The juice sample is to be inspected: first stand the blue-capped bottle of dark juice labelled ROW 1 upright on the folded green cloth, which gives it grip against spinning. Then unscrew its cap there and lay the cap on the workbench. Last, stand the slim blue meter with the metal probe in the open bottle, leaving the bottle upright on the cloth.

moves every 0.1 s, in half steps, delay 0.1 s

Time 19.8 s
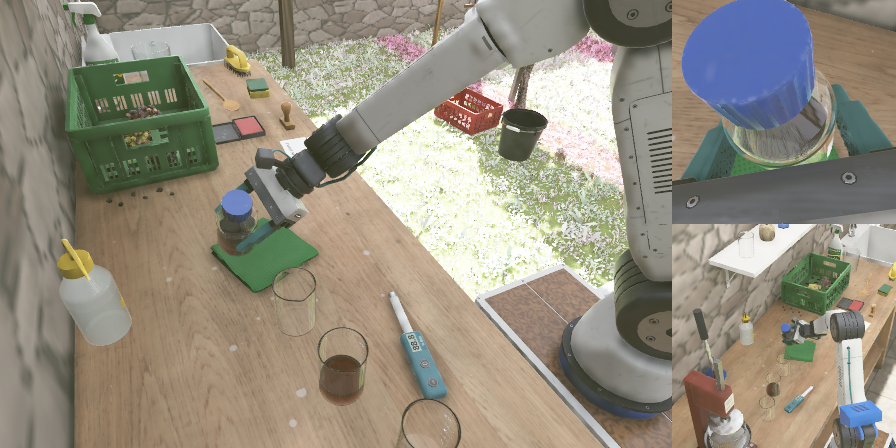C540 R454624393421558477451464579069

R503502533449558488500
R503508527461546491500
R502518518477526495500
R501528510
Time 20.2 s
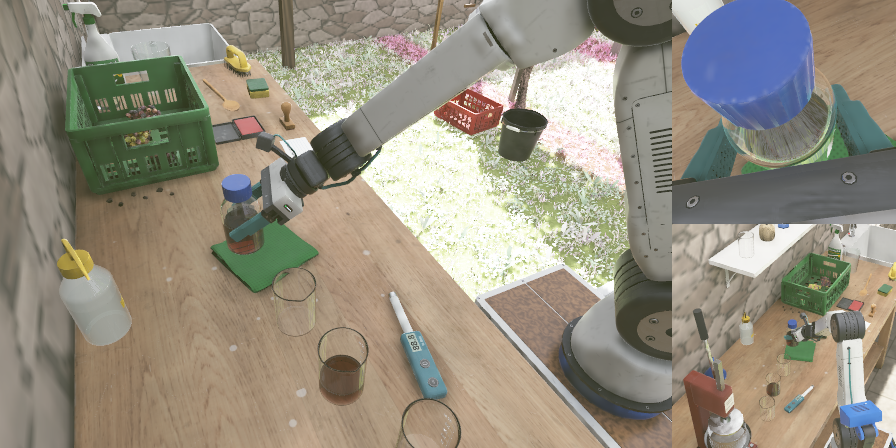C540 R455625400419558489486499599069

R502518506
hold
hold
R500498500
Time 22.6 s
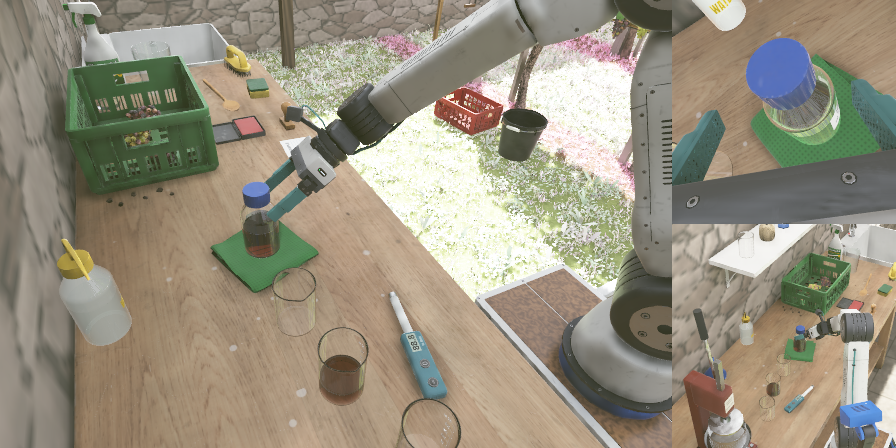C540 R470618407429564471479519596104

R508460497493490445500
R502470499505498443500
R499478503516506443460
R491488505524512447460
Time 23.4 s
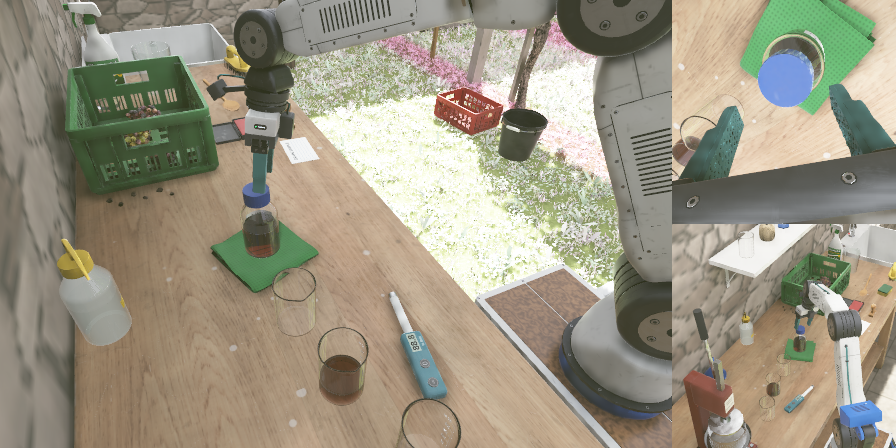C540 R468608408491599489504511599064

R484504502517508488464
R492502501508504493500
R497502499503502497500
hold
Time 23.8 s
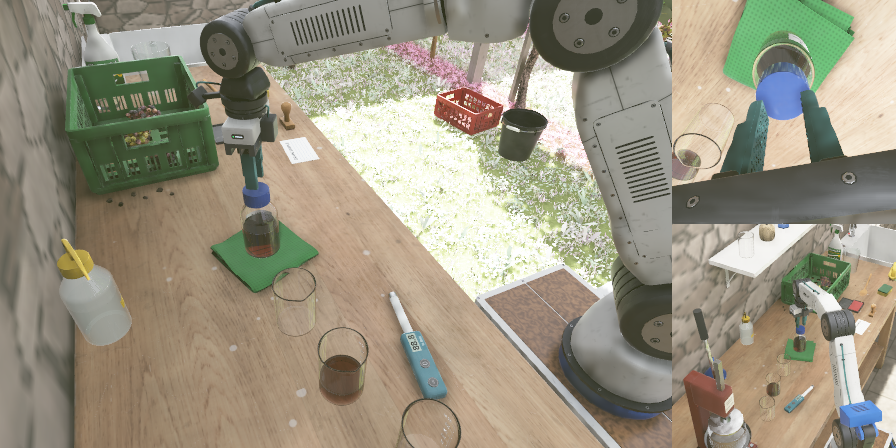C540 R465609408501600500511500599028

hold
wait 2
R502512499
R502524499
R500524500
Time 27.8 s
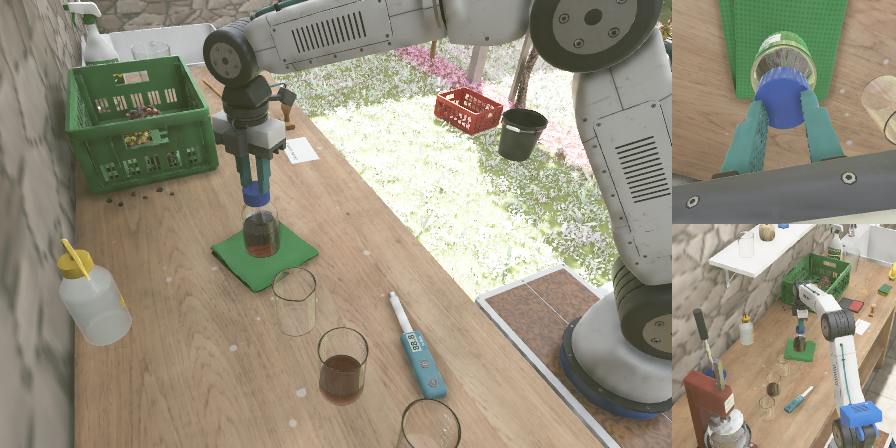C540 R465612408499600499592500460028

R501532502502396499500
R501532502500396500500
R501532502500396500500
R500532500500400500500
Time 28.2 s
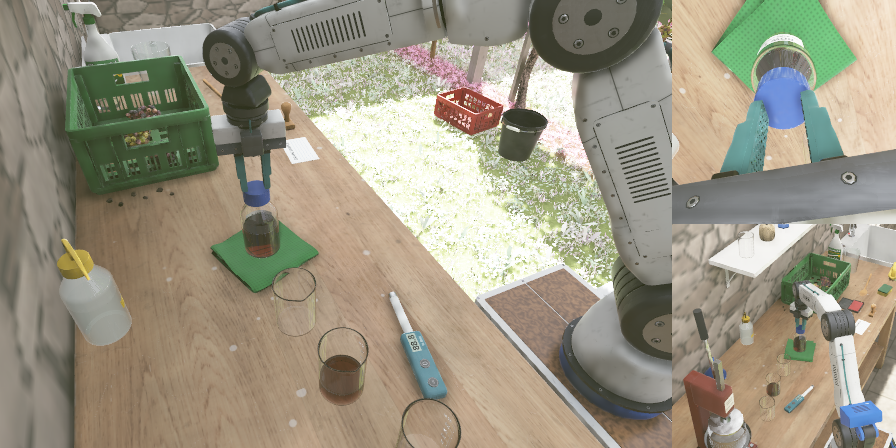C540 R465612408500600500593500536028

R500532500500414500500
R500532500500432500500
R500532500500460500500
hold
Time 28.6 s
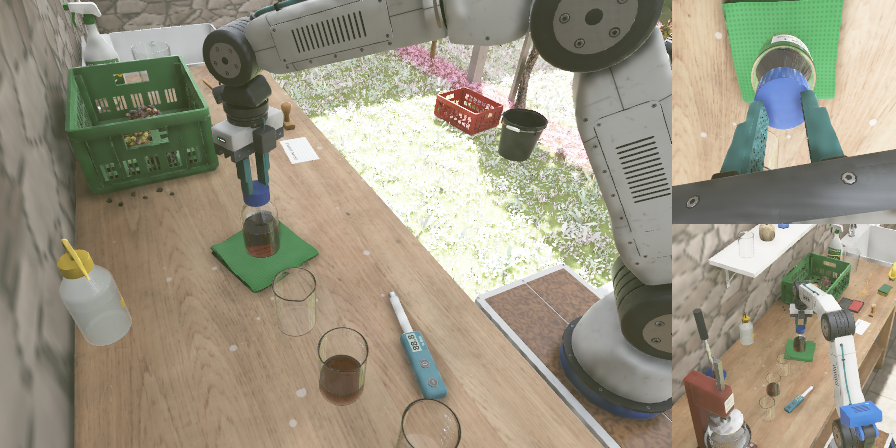C540 R465612408499600500558500581028

hold
R500514500
R500498500500504500534
R500496500500526500500
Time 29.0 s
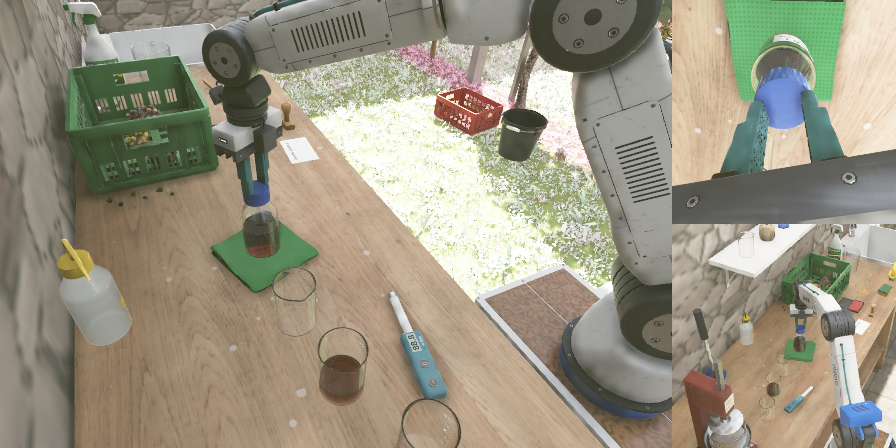C540 R465612408500600500556500583028

R500496500500554500500
R500498500500578500500
R500498500500592500500
R500498500500598500500
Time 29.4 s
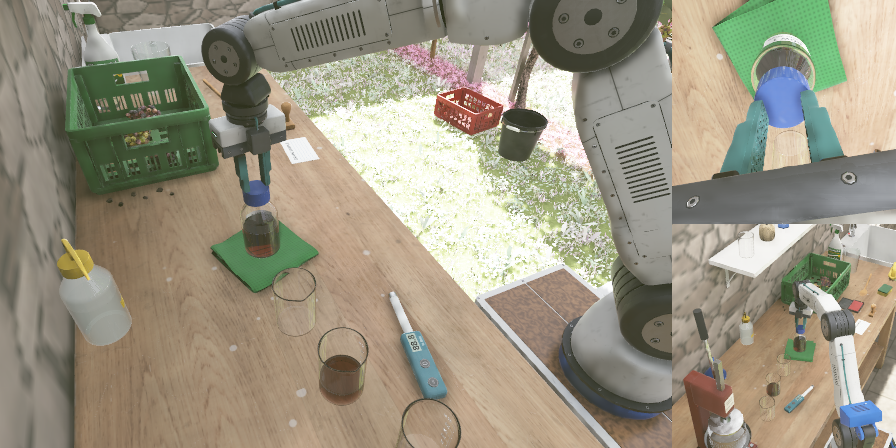C540 R465611408500600500588500548028

R500498500500600500500
R500500500500598500500
R500500500500598500500
R502502499500600500500
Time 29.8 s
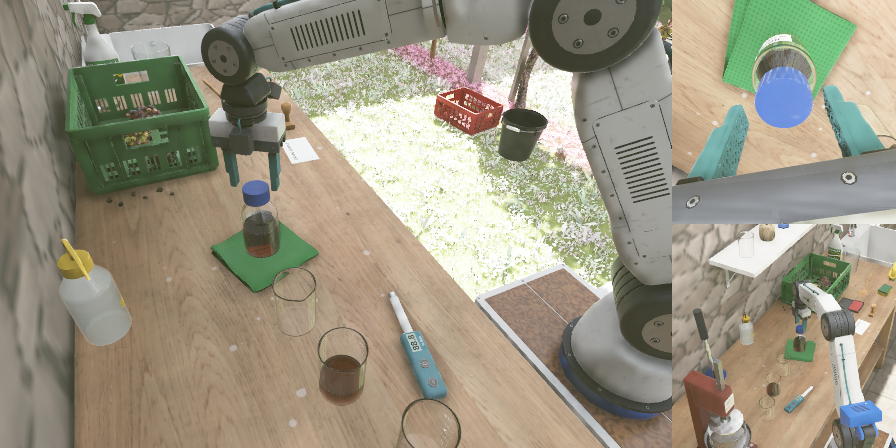C540 R465611408500600500597500475062

R502502499500600500500
R500504500500600500500
R500504500500596500500
R500504500500584500500
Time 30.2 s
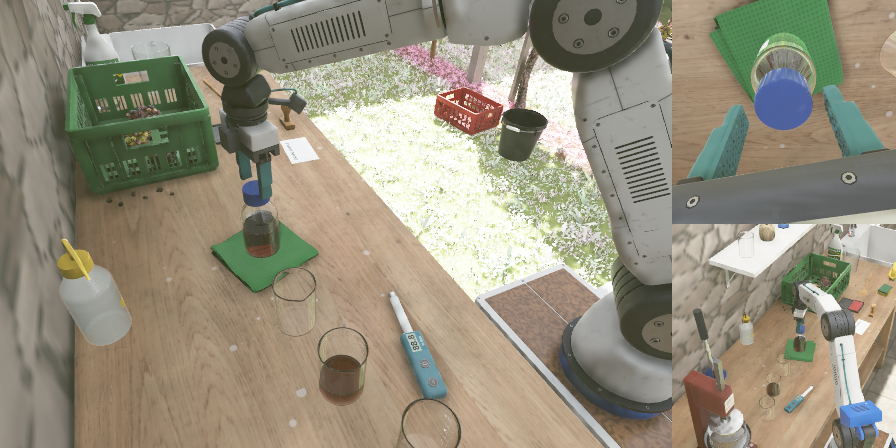C540 R465612408500600500552500414062

R500506500500566500500
R500520500500536500500
R500530500500512500500
R500520500
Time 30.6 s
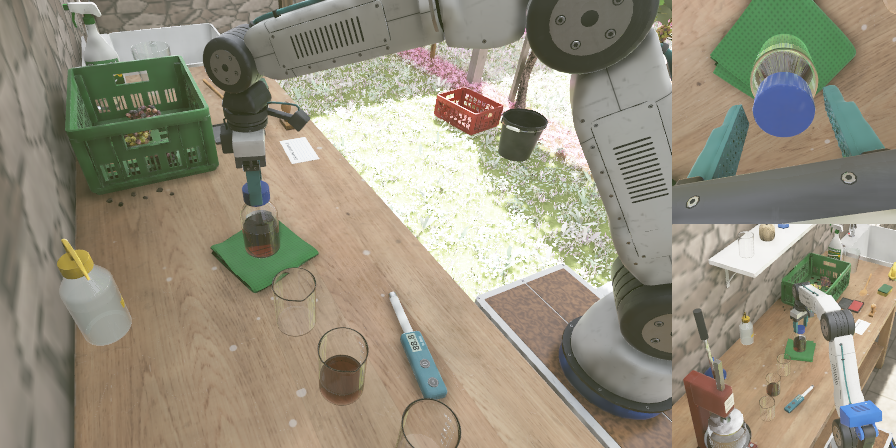C540 R465615408500600500514500401062

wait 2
R500500500500500500460
R500500500500500500460
R500500500500500500460
hold
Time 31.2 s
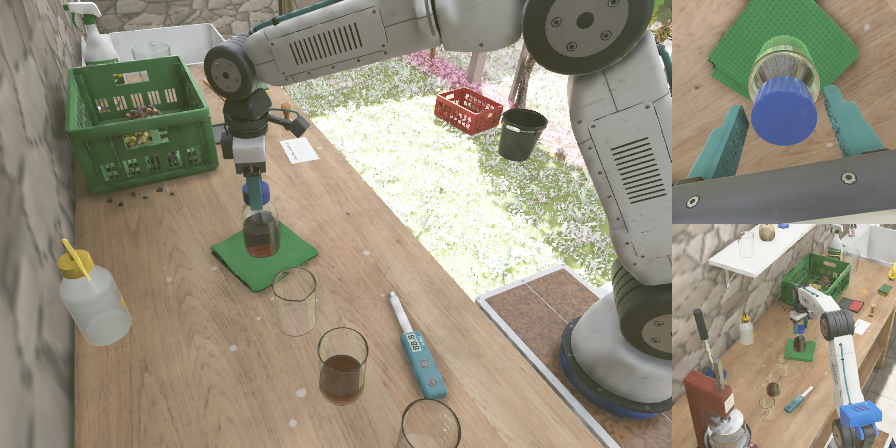C540 R465617408500600500514500401062

R500500500500500500460
R500500500500500500490
R500504500500500500490
R500516500500500500490
R500520500500484500500
R500520500500458500500
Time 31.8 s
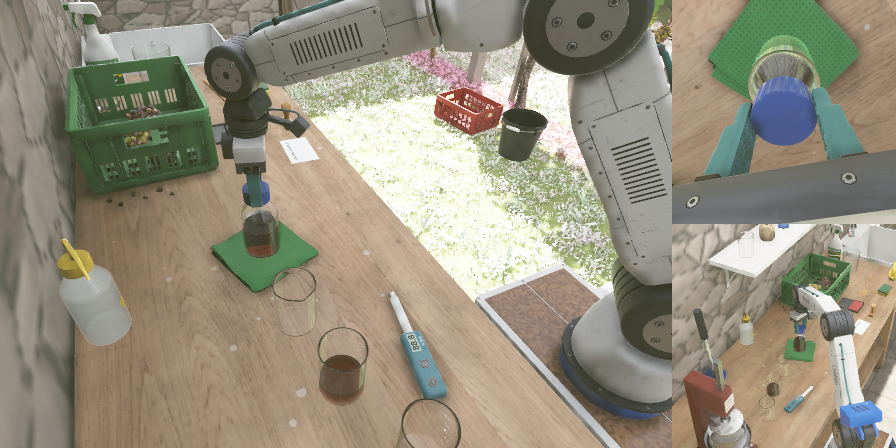C540 R465617408500600500515500401045

R500520500500434500500
R500520500500414500500
R500520500500402500500
R500520500500398500500
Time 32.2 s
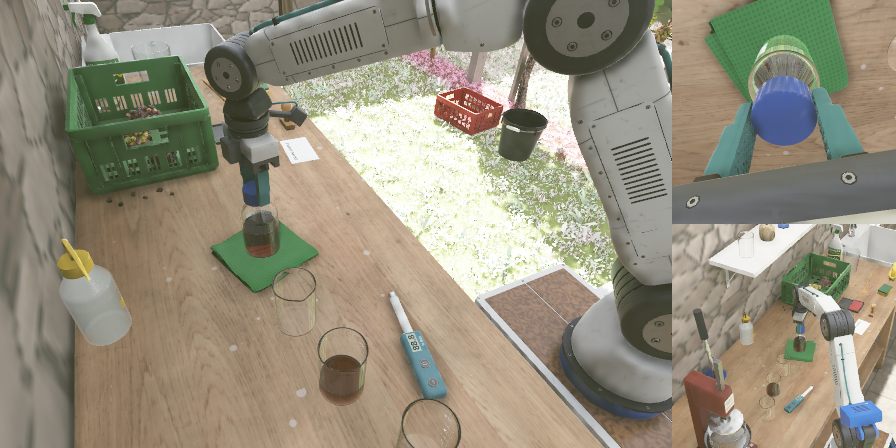C540 R465617408500600500564500423045

R500520500500398500500
R502520499500400500500
R502520499500400500500
R502520499500398500500
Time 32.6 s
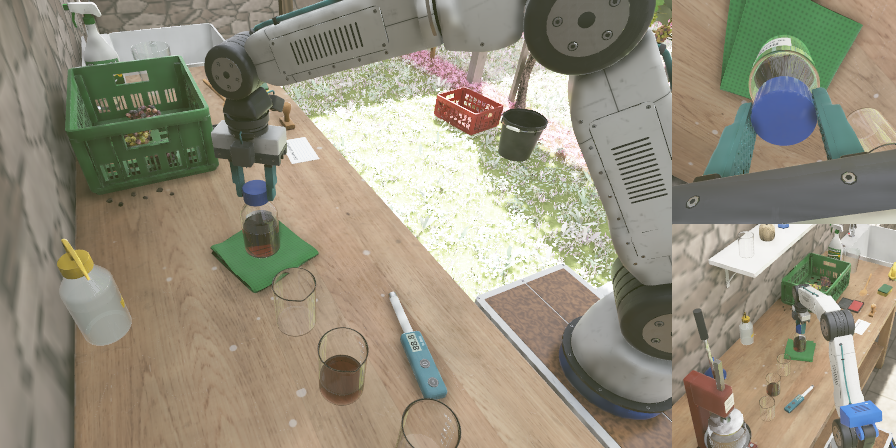C540 R465617408500600500599500489045

R502520499500398500500
R502520499500398500500
R502520499500408500500
R500520500500422500500
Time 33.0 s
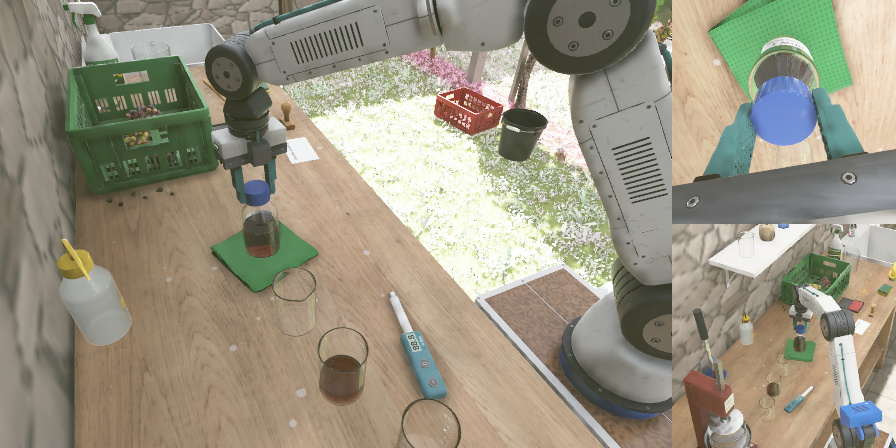C540 R465616408500600500579500561045

R500512500500446500500
R503496501500474500500
R503480501
R502468499
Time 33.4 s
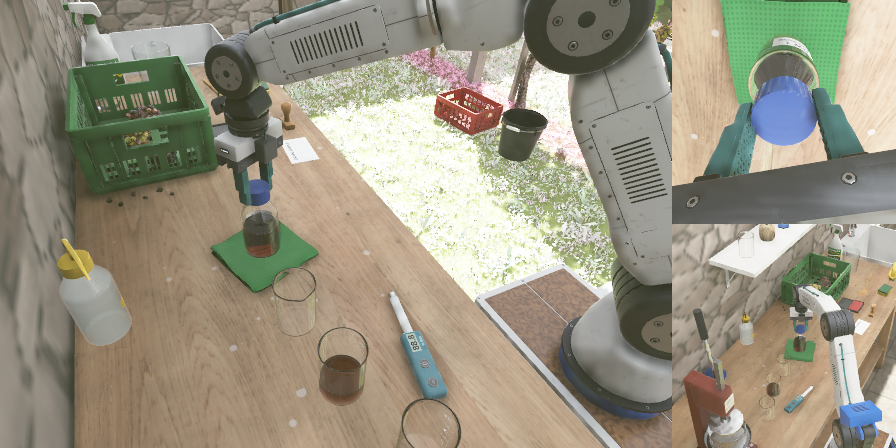C540 R465616408500600500556500583045

R500470500
R500472500
R500478500
hold
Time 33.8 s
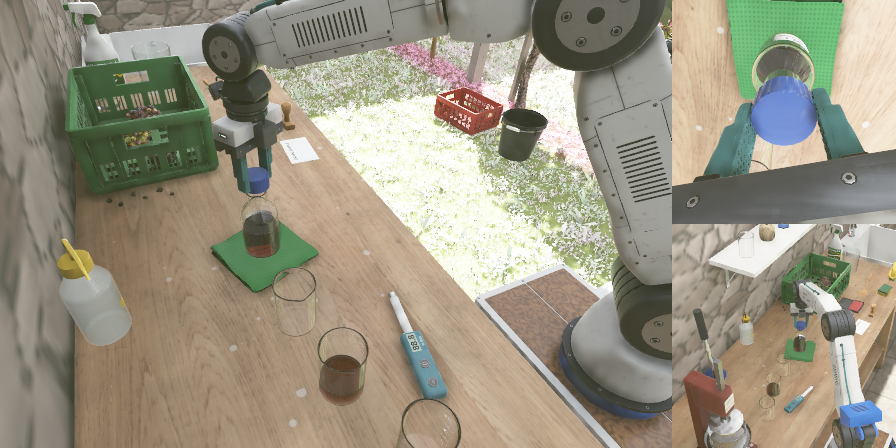C540 R465609408500600500556500583045

hold
hold
R522500496500506500500
R548500491500514500500
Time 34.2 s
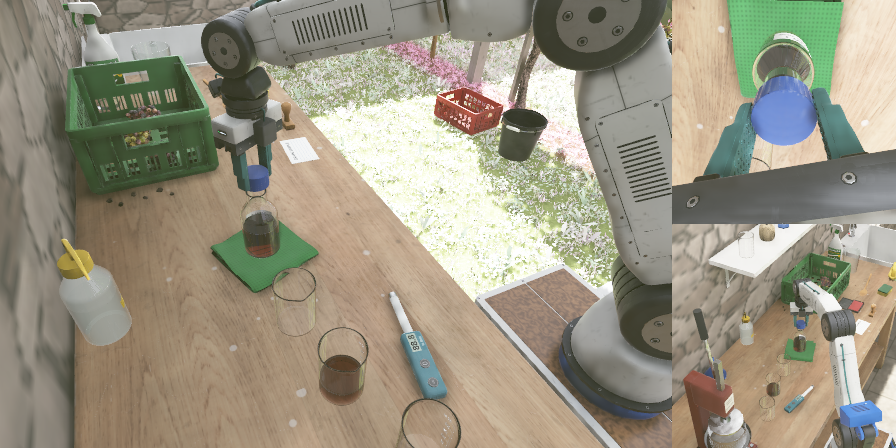C540 R466609408500600500556500583045

R576506486501524502500
R592518484501534504500
R596534483502540506500
R590556485500546506500
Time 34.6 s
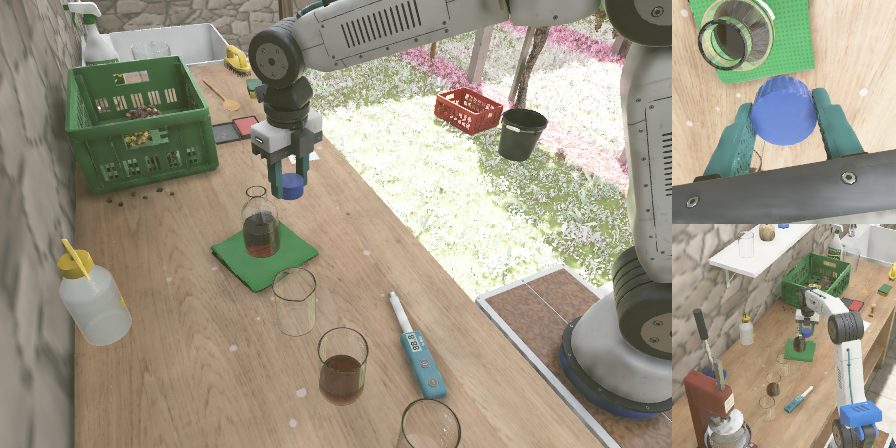C540 R483612404497600501572502569045

R576574488499546503500
R564586490498544501500
R552594490499540498500
R545590490499534496500
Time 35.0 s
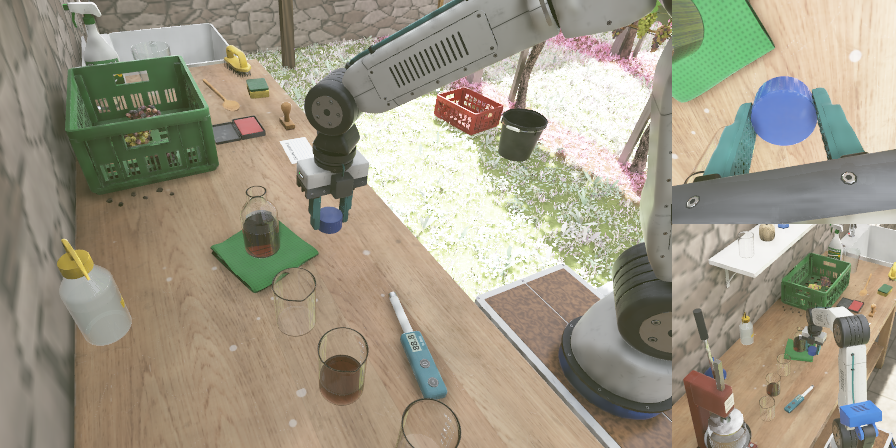C540 R499629401495600502592504540045

R538580493497526492500
R528564494498518494500
R516546497499510496500
R510534499
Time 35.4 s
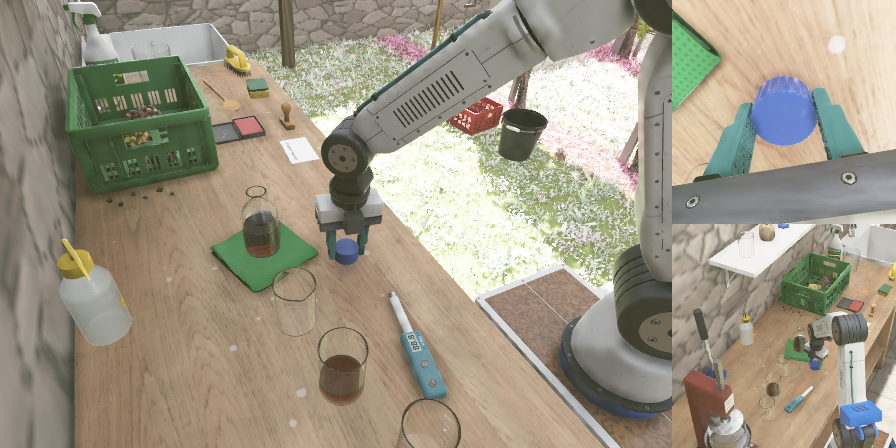C540 R507646399500600501597500523045

R504528501
R502524499500500500520
R500514500
R500504500
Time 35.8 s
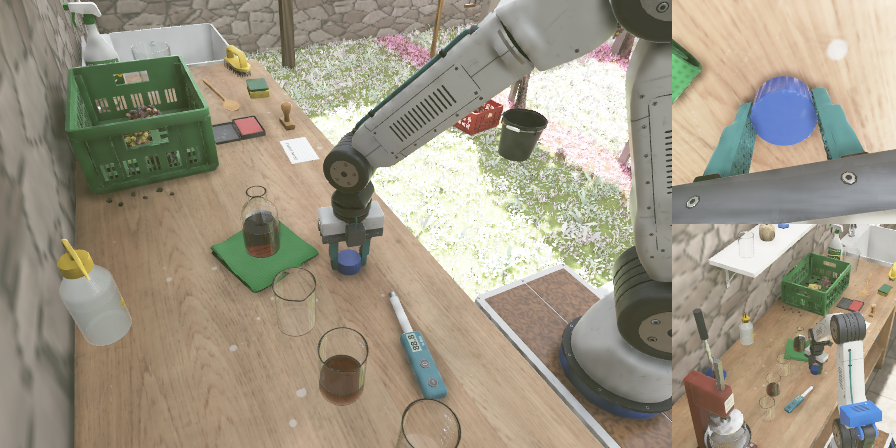C540 R508652399500600500598500522045

hold
hold
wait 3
R500472500
R504444494500500500504
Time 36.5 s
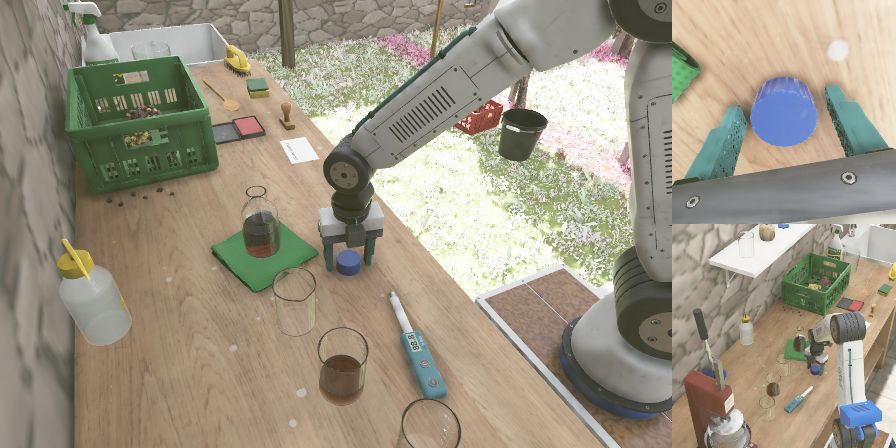C540 R507652399500600500598500522065

R516428469507504502500
R530426442513508502500
R542436421521510499500
R549456410525510498500
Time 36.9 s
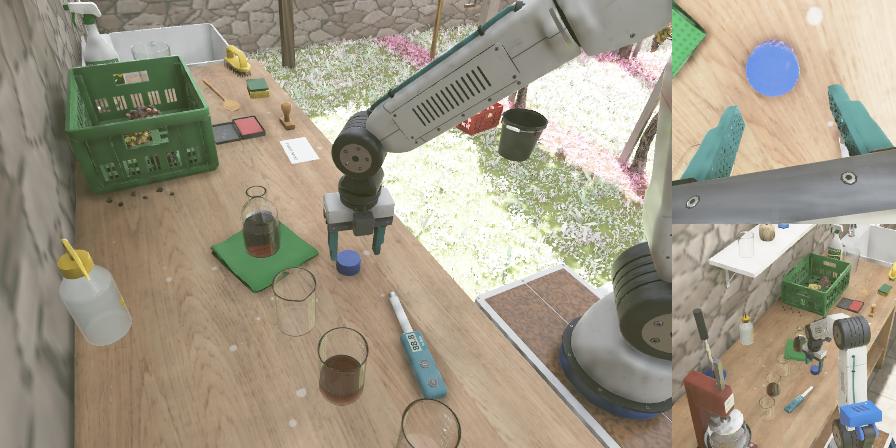C540 R511637393499600506598499519069

R552478403527508499500
R554494402528506501500
R552504403529500503500
R549506404528494507500
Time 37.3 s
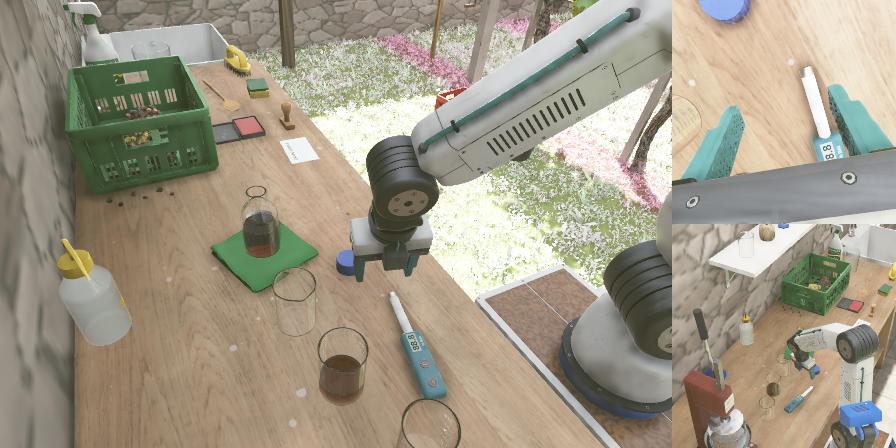C540 R522631372501596526599496512069

R543508412522490509500
R537508425516488509500
R525506446510490505500
R515504465505492502500
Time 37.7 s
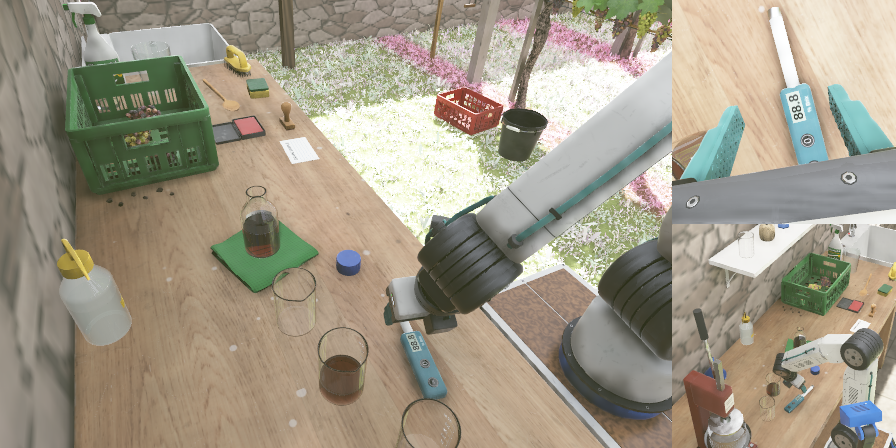C540 R531633352493590544598499518069

R508502482501496502500
hold
hold
hold
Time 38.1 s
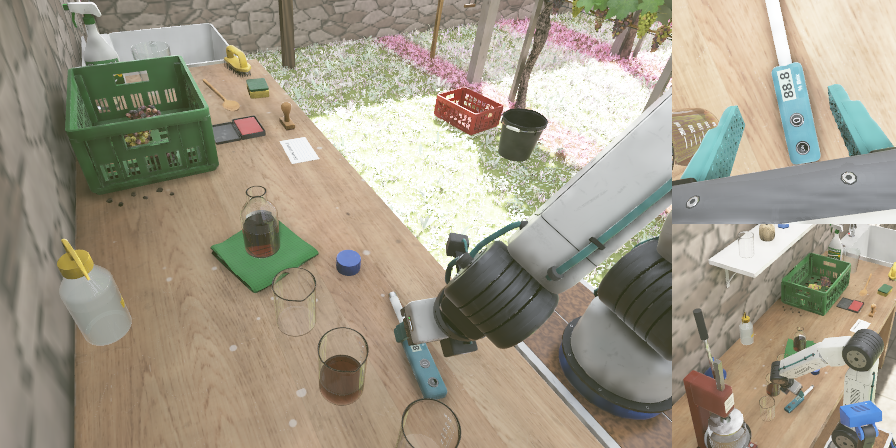C540 R534633347489588546598500522069

R499518504500500500492
R501538510500498500500
R501554515
R500558517
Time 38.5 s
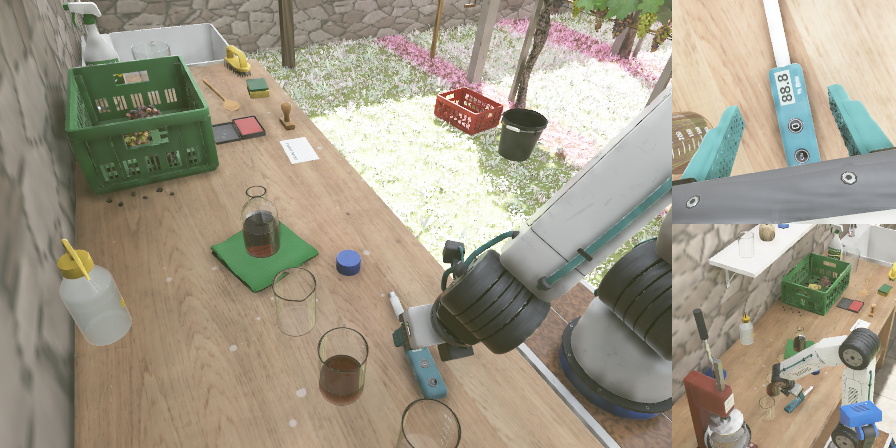C540 R534639349489588545597500523069

R500550517
R499538515
R497530510
R498524507
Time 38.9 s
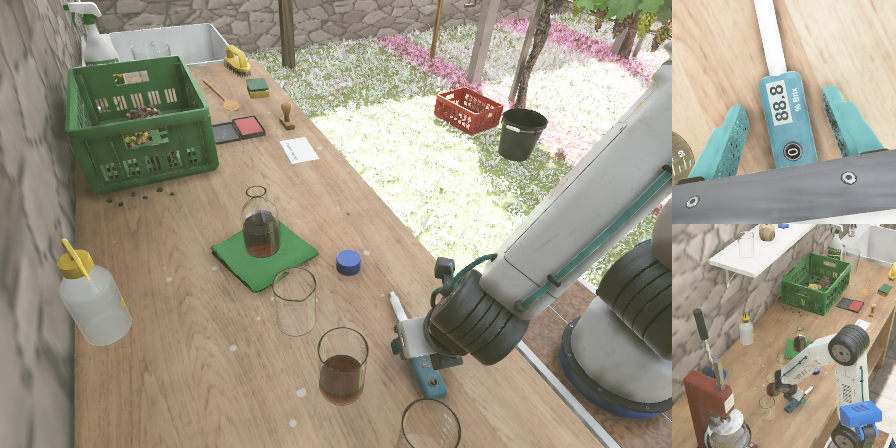C540 R533649352489588545597500523061

R499512504
hold
hold
R500500500500500500460
R500500500501500497460
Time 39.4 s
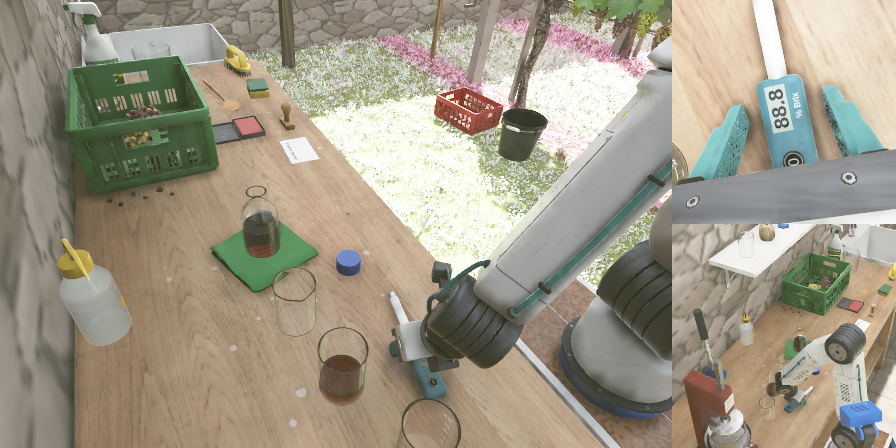C540 R533651353489588545597500523061

R500500500500500500460
R500500500500500500500
R501498502500500500460
hold
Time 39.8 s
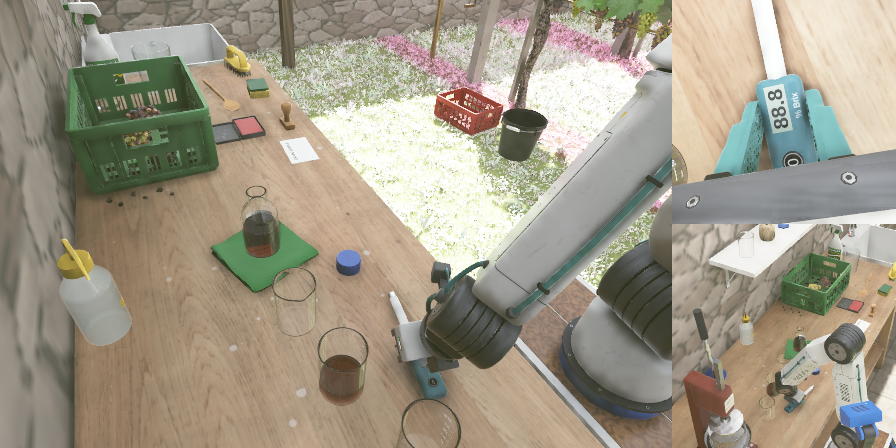C540 R533651353490588546597500522035

R500496500
R498476501
R495452504498502501500
R485432512490516508500
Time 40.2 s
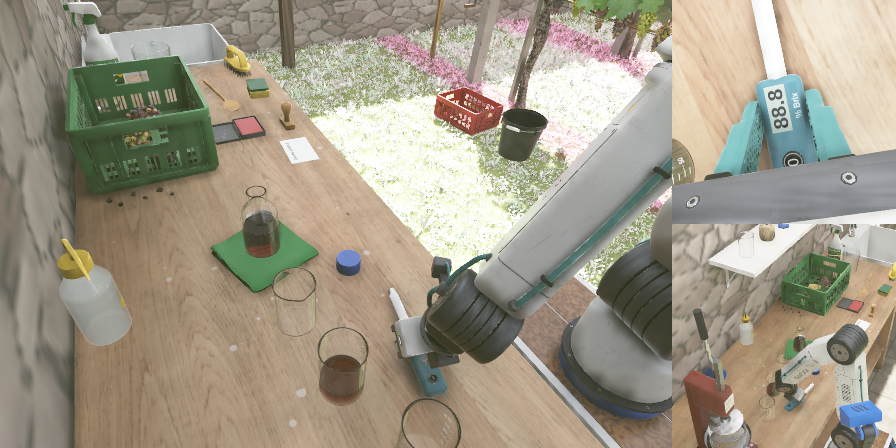C540 R533648354490589545597500522035

R473418518479530518500
R464410525469538522500
R458408530466544523500
R454406531462546524500
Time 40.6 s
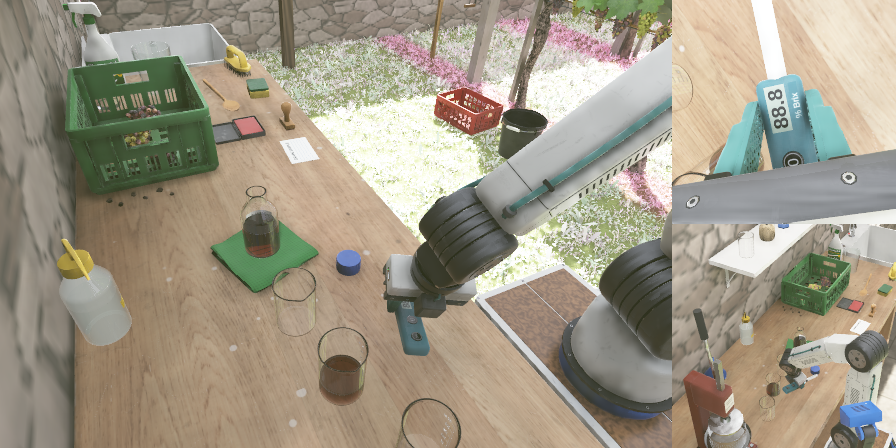C540 R526629358487594531599515497035

R454406531458544526500
R452404532456540526500
R448406531456538526500
R443410535454538527500
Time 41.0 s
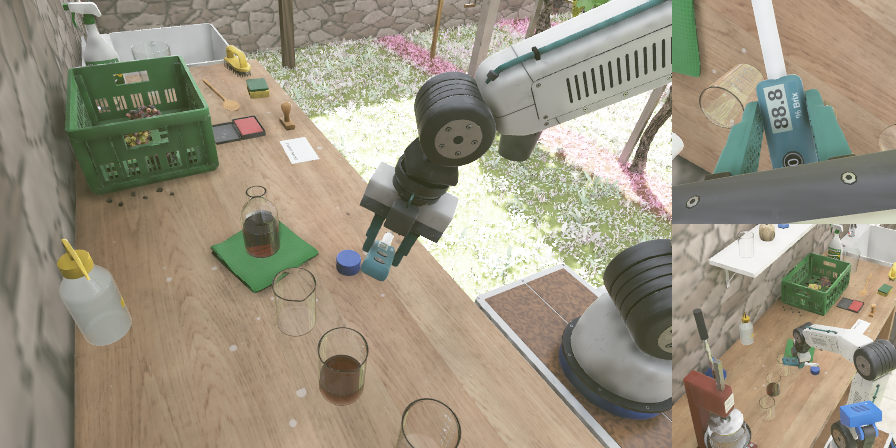C540 R516608365474596506587526459035

R436416542453536529500
R428426549453534529500
R423436553453532529500
R418448561455528529500
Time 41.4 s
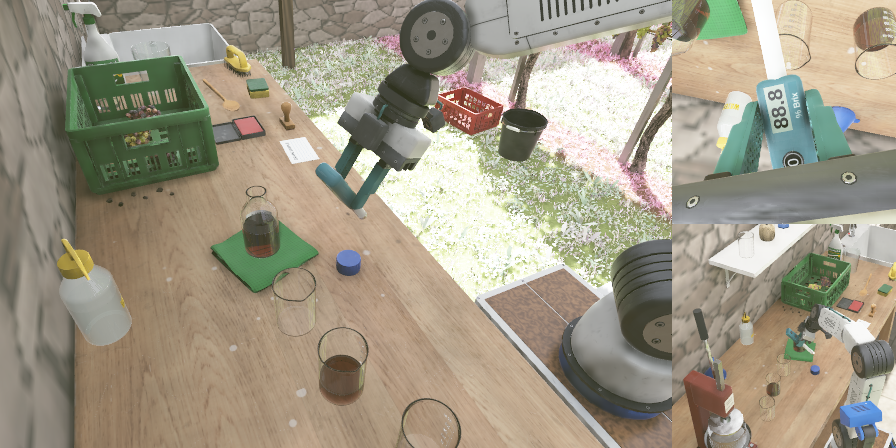C540 R501590376452586483566523428035

R415456566458526530500
R412470570463524528500
R413476571467522527500
R414482569470518523500
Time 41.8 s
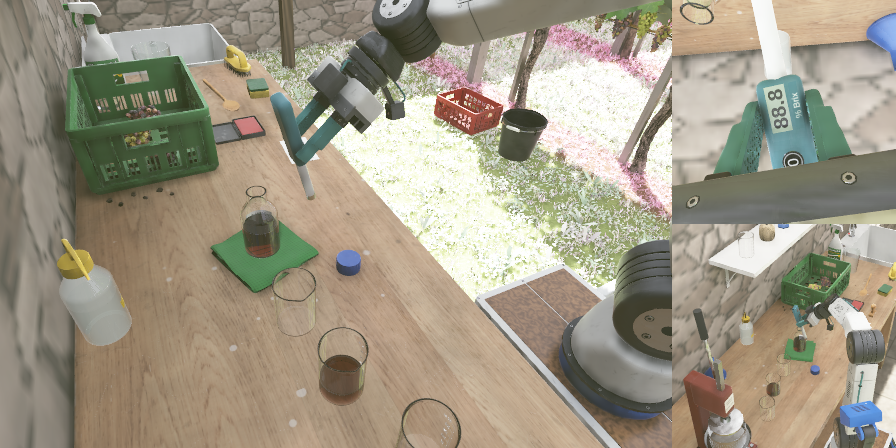C540 R482581391431566471546510412035

R422484566476516521500
R435496555481514517500
R450508539488510513500
R473520520494504506500
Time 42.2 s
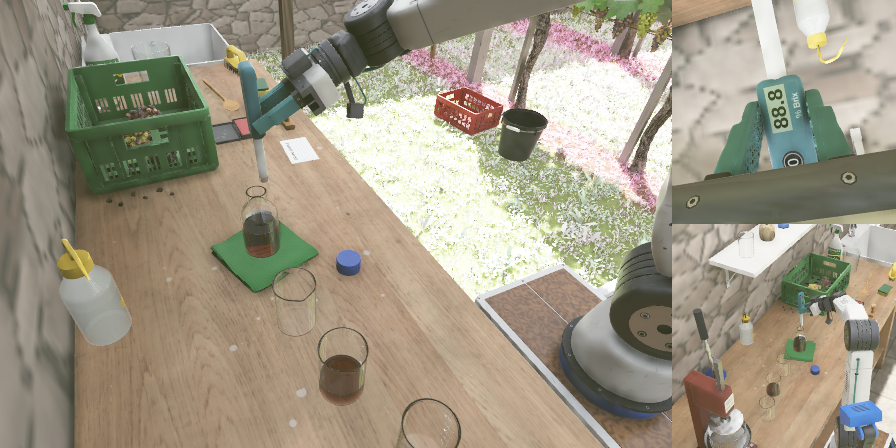C540 R466579405419550470535501406035

R491524505
R498516501
R499506498
hold
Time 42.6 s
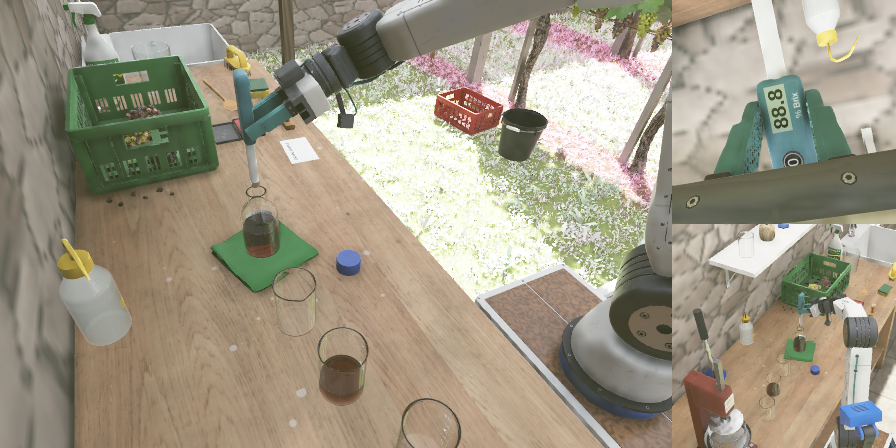C540 R464583407417548470534500406035

hold
R503512501499500503500
R505524502
R503528501
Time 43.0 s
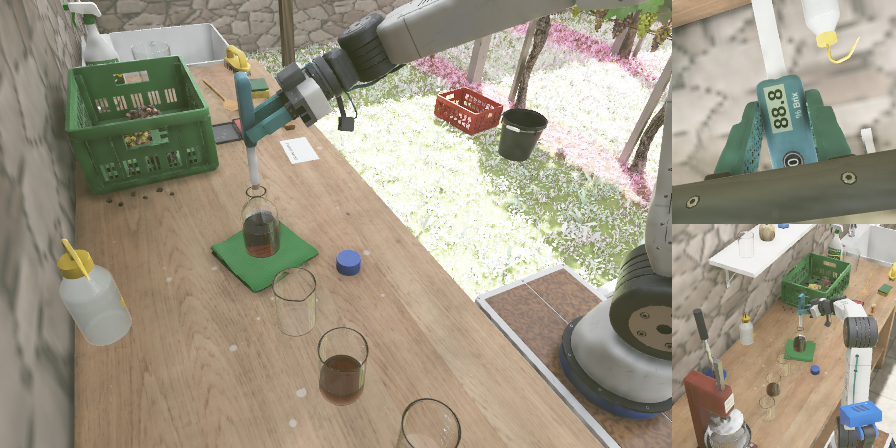C540 R464585407417547470534500406035

R502530499
R500542500
R500552500
R499558498
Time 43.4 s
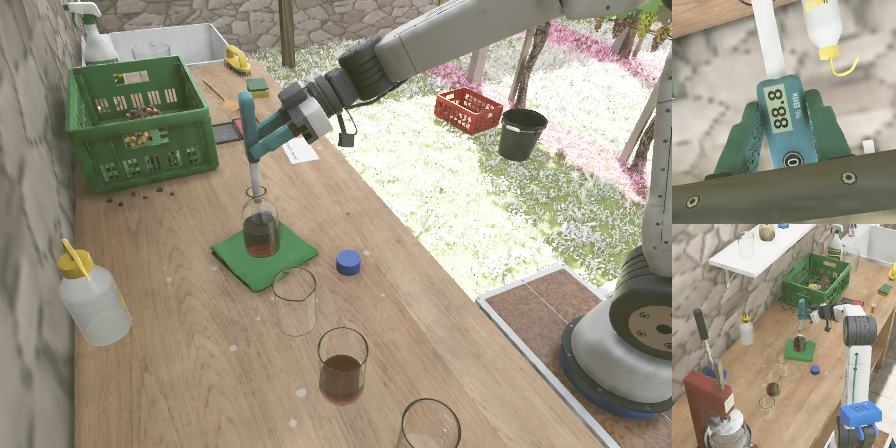C540 R465593408417547470534500406035

R500558500
R500550500
R500534500
R500524500
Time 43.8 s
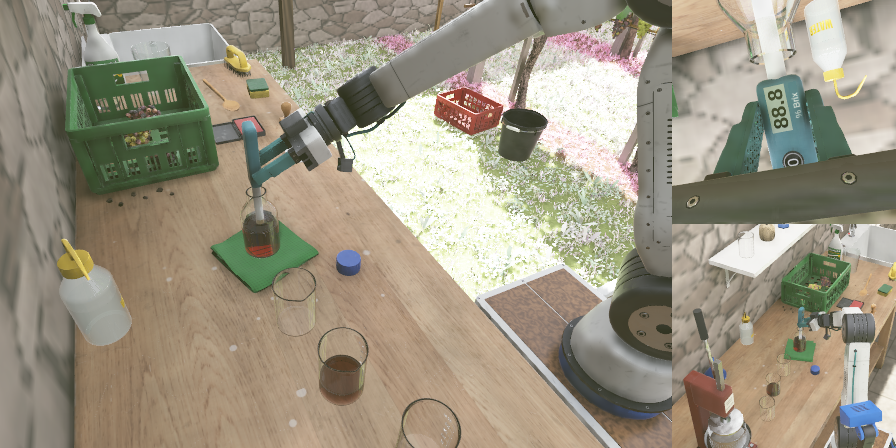C540 R464605407417547470534500406035

R502520499
R502512499
hold
R500502500500500500500
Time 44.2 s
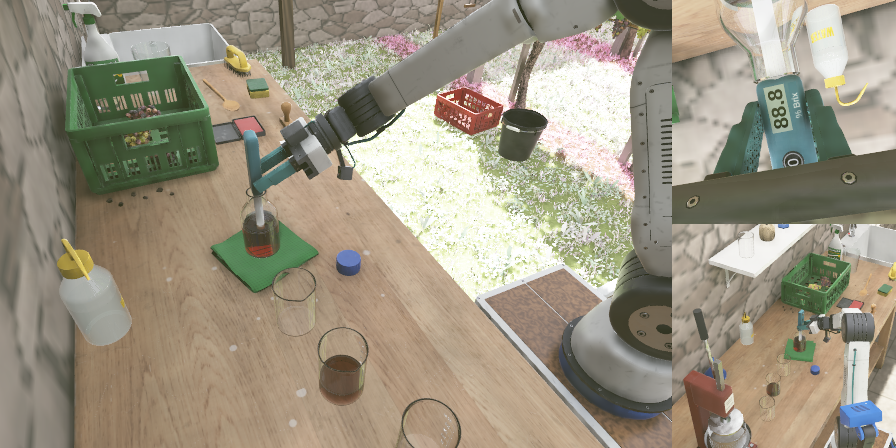C540 R465608407417546470534500406035

hold
hold
R500502500500500500529
hold
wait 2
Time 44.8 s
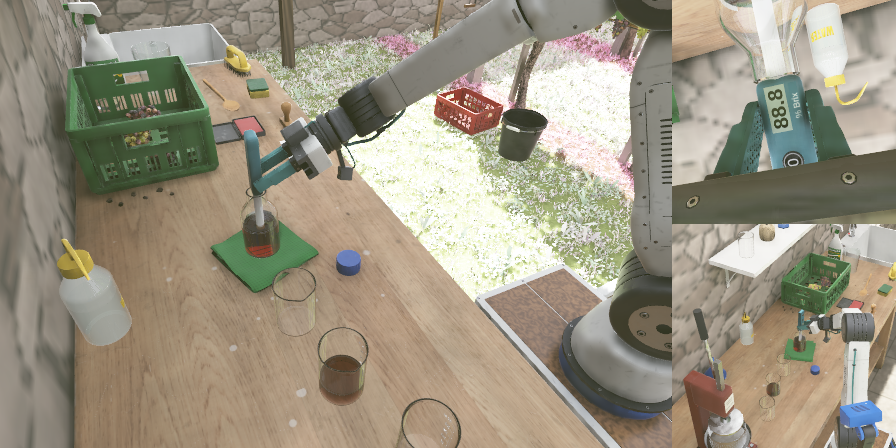C540 R465608407416546470534500406035

hold
hold
R503498501
R517488507
